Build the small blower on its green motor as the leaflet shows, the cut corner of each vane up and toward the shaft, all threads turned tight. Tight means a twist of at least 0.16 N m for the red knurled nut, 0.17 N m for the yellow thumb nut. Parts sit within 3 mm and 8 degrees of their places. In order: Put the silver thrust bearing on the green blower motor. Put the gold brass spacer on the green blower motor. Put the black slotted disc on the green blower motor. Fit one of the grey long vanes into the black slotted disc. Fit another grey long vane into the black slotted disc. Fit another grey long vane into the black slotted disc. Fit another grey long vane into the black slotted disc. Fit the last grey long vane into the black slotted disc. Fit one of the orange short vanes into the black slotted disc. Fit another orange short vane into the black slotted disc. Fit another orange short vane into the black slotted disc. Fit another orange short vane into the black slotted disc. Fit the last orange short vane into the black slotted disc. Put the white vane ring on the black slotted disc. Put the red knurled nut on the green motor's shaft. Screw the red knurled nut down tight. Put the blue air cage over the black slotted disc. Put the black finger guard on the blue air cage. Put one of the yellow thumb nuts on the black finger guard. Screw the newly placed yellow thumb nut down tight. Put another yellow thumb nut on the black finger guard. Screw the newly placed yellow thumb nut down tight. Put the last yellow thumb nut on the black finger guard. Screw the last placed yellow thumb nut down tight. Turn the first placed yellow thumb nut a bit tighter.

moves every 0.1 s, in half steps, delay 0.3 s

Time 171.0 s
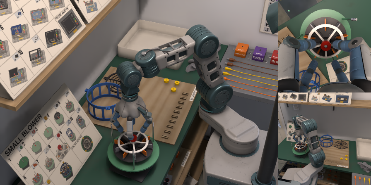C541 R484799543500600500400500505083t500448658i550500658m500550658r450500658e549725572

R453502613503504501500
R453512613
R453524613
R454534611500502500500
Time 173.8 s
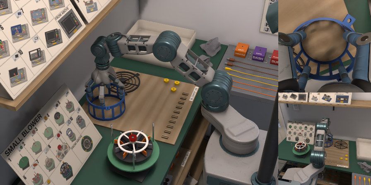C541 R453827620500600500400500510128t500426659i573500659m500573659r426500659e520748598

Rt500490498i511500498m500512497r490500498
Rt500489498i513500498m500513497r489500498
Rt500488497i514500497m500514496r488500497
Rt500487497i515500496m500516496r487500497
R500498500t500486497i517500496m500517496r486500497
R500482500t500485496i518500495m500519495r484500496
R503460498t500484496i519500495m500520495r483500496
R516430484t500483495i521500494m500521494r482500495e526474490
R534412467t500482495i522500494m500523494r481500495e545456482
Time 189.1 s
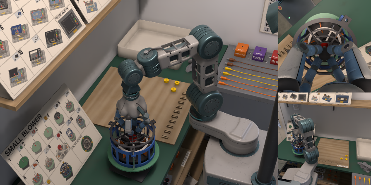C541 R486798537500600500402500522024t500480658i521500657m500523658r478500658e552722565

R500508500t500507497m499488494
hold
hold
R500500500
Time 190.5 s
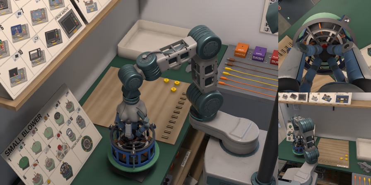C541 R486804536500600500402500522025t500479658i521500657m500523657r478500658e551722565

Rt500492500i506500500m500507500r494500500
Rt500492500i504500500m500503500r494500500
Rt500494500r498500500
R501498502m500499500
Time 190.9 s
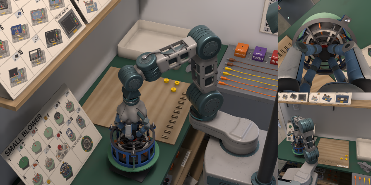C541 R486804536500600500402500522035t500474657i526500657m500528657r473500658e551722565

R501484502i499500500r502500500
R504470507t500504499i494500498m500494498r507500498
R514466533t500508498i490500496m500490496r511500496
R526468566500498500500t500502500i501500500m500501500r501500500
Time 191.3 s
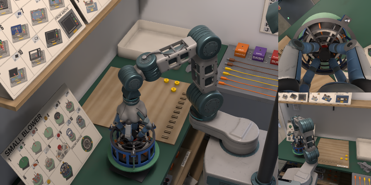C541 R487803537500600500402500522041t500469657i528500657m500529657r471500658e551722565

R538476596500492500500t500501500i499500500m500498500r502500500
R545488612500486500500t500500501i505500502m500504502r495500502
R546500619499480498500t500501500i499500500m500498500r502500500
R547508620501478497500t500504499i494500498m500494498r506500498
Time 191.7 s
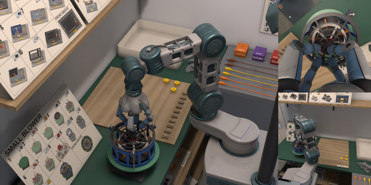C541 R491796549499600500402499519033t500473657i524500656m500525656r477500656e560722572

R547518620502476499500t500500501i502500501m500502501r498500501e554502534
R548524618502476499500t500499501
R548530618502476499500
R545534617500478500500
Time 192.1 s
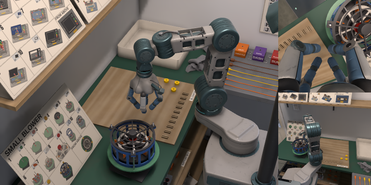C541 R500797572500600500400500506028t500475656i522500655m500522656r479500656e573722579

R546538614500478500500
R547540616503476501500r499500500
R546540614503476501500
R543540613502476499500
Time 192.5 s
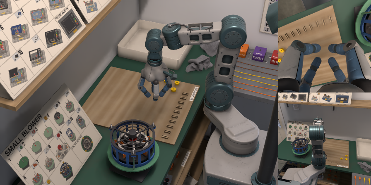C541 R512805600500600499401500486034t500474657i526500657m500526657r474500658e580722583

R544542615502476499500
R544546615503478501500
R542552612503482501500
R539560602503486501500
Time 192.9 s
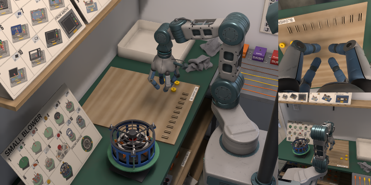C541 R521813622500600499405500470034t500474657i526500657m500526657r474500658e579722590

R530576582503492501500
R521584557503496501500
R510572531
R501550511
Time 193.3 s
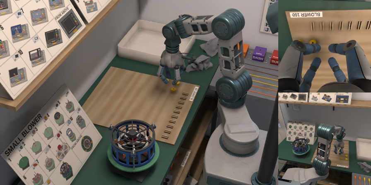C541 R530825644500600499409499458034t500474657i526500657m500526657r473500658e574725602

R497524499
R496508497
hold
hold
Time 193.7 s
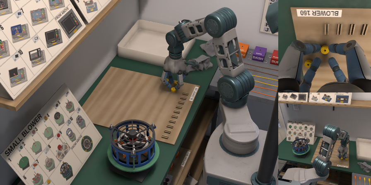C541 R532839650500600499410500457034t500474657i526500657m500526657r473500658e570728609

R500510500
R500518500500502500500
R498522501
R497522499
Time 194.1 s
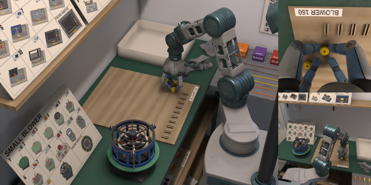C541 R532839650500600500410500457034t500474657i526500657m500526657r473500658e570729609

R499514498
Rt500505500i496500500m500495500r505500500
hold
Rt500505500i496500500m500495500r505500500
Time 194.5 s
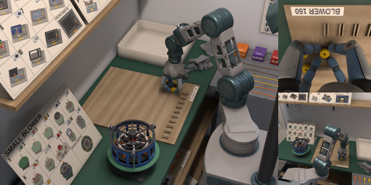C541 R532844650500600500409500458034t500474657i526500657m500526657r473500658e568730611

Rt500505500i496500500m500495500r505500500
Rt500505500i496500500m500495500r506500500
Rt500500499i496500501m500499500r501500500
Rt500503498i499500499m500497498r503500498
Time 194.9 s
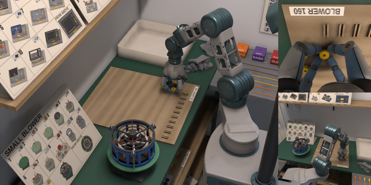C541 R532844650500600500409500458023t500479658i522500657m500521658r479500658e568730611

Rt500506497i494500497m500492496r508500496
R500498500t500507498i493500496m500490496r510500496
R500482500t500505498i494500497m500492497r508500497
R498460497
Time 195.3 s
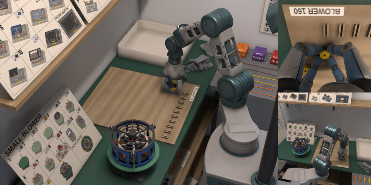C541 R532844650500600500409500458021t500480657i520500657m500521658r480500658e568730611

R494432481
R489410460500492500500t500505498m500492496e541474450
R482410432500470500500t500506498i493500497m500491496r509500496
R480420411499448498500m500490495r510500495
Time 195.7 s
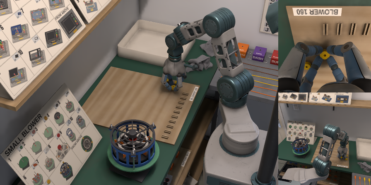C541 R531835648499600500409500458021t500481657i520500657m500520658r480500658e571727606

R474430396499428498500t500507497i492500496
R471436390499414498500
R473440387497408499500
R471442388497408499500
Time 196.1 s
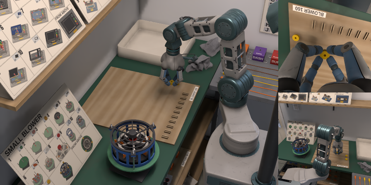C541 R526816628500600501435500424020t500481658i520500657m500520657r481500658e581722593

R471442388499408498500
R472442385499408498500
R471444383497408499500
R469448384497408499500
